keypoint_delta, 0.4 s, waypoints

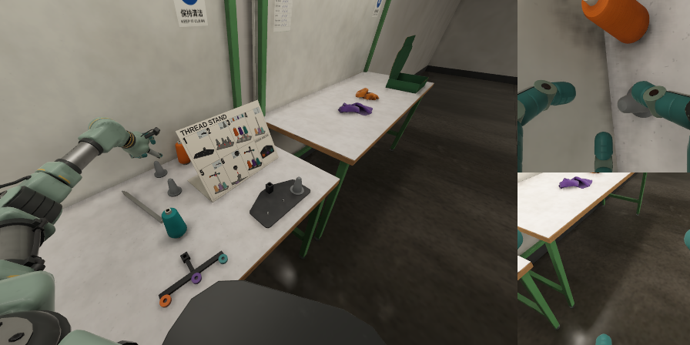R 567 233 217, 27 34 90, 78 47 -42, 142, tips 0 -82 147, 71 41 147, -71 41 147. L -447 449 667, 0 73 68, 87 34 -37, 56, tips 0 36 147, 31 -18 146, -31 -18 146. Base. Head 15 40. Camera 590, 0 65 76, 100 0 0

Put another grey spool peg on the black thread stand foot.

R500500500t500500500 L485541512495497502502500498t500500500i500500500m500501500 B500500500
